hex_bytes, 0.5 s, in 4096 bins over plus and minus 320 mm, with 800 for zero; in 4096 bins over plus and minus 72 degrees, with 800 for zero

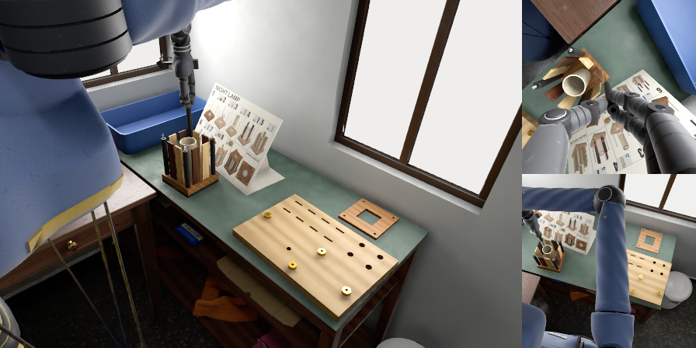R -233 557 1261, 3 100 9, -6 -9 99, 1, tips 0 -12 176, 15 9 177, -15 14 177. Camera 1611, 3 56 83, 100 -5 0

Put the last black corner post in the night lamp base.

8087CA9FB800800800FFF800800800800800800800800800
